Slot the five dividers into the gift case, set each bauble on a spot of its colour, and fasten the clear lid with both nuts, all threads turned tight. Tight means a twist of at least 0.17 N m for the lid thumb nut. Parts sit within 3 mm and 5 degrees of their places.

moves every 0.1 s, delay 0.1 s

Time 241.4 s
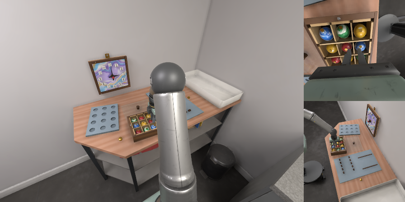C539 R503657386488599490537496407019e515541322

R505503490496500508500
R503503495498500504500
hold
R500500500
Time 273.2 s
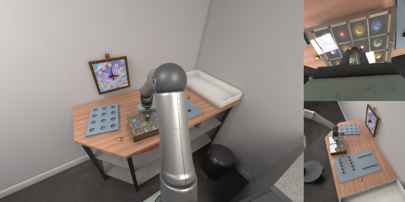C539 R492657392500600500597500524044e512542324

hold
hold
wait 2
R500491500
R500481500
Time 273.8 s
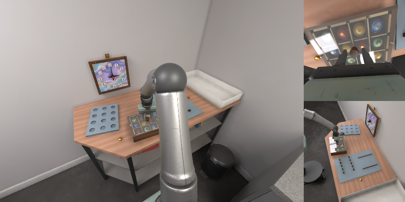C539 R492655392500600500597500524046e512542323

R500479500
R498484499500499500500
R492489495500494500500
R484494490500488500500
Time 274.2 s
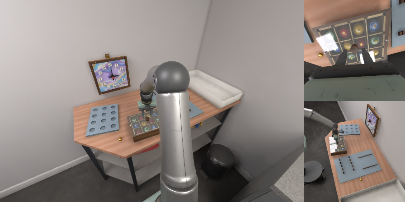C539 R490648391500600500596500528046e512539319

R480497487500485500500
R478498486500483500500
R477499486500483500500
R476500486500483500500
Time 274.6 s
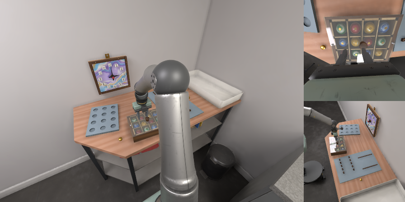C539 R482647386500600500588500548046e511538316

R476500485500482500500
R476499485500482500493
R477499486500483500500
R476500486500483500500
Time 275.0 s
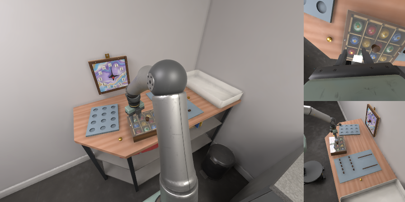C539 R470647379500600500569500572039e508537314

R477501486500483500500
R476502485500482500500
R476504485500482500500
R477506486500483500500
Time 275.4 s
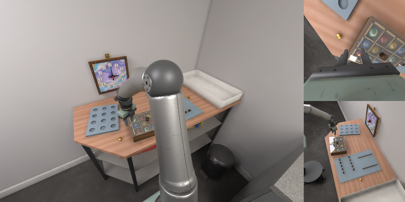C539 R461647373500600500550500587039e505537314

R477510486500483500500
R477516486500484500500
R479526487499485500500
R483533490500487500500
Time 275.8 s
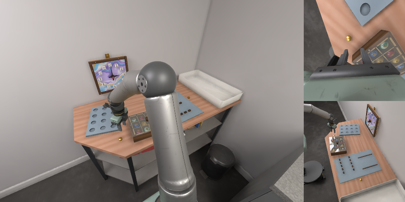C539 R450655367500600500524500597039e501540318

R490532494500492500500
R495527497
R499520499500499500500
R500512500
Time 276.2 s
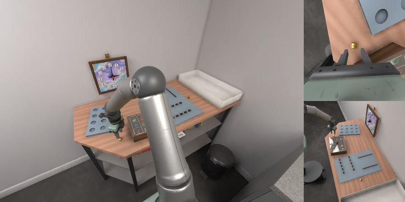C539 R447667365500600500517500599039e496545323

R500505500
hold
hold
hold
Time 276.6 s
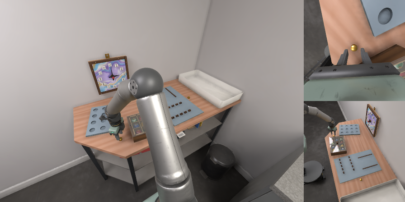C539 R447669365500600500516500599039e496546324

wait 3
R500508500
R500516499
R500518499
R500515499
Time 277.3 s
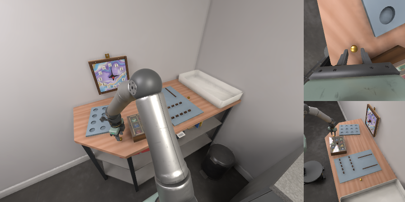C539 R447674364500600500516500599039e494548326

R500509499
hold
hold
R500499500500500500461
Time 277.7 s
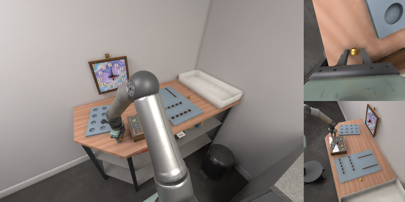C539 R447676364500600500516500599039e493550327

hold
hold
R500500501
hold
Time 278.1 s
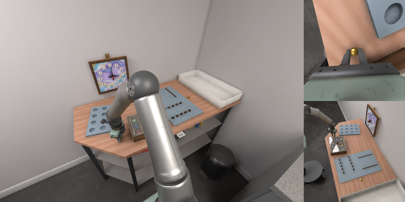C539 R447676364500600500516500599024e493550327

R500500500
hold
hold
R500489500
R500477500
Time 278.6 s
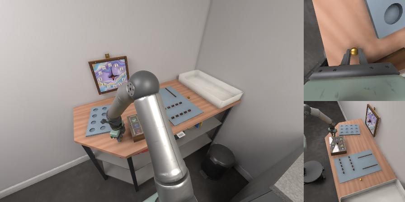C539 R447673364500600500516500599024e494549326

R500467500
R500462500
R501460501
R503462503500498500500
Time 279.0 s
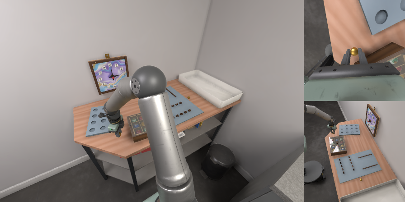C539 R447658365500600500516500599024e499542319

R509470509500492500500
R515478515500487500500
R519488519500484500500
R521495521500482500500
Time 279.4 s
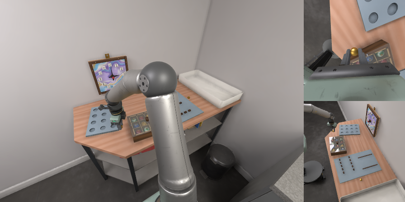C539 R454648371500600500495500600024e505539316

R522500522500481500500e517505512
R521503522500482500500
R518508518500485500500
R512512512500489500500
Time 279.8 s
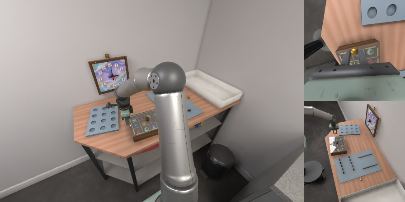C539 R462650379500600500472500596024e511541322

R506513506
R502510502
R500506500
hold
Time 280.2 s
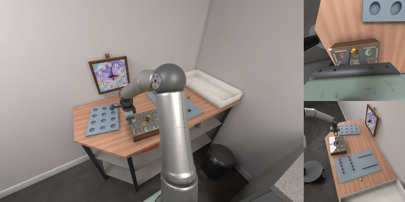C539 R464654381500600500468500595024e512543325

hold
hold
R500500500500499500500
hold
R500500500500500500500
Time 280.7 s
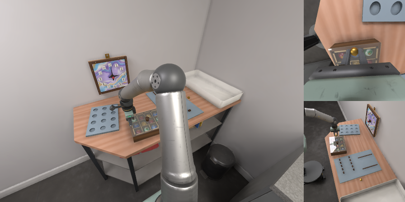C539 R464654381500600500467500595024e512543325

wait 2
R500504500
R500509500
R500510500
R500507500
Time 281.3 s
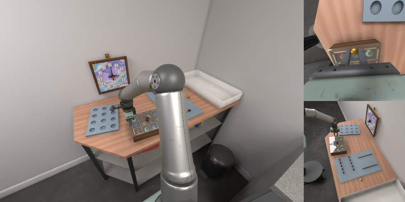C539 R464657381500600500467500595024e511544326

R500504499
hold
hold
R500500500500515500500
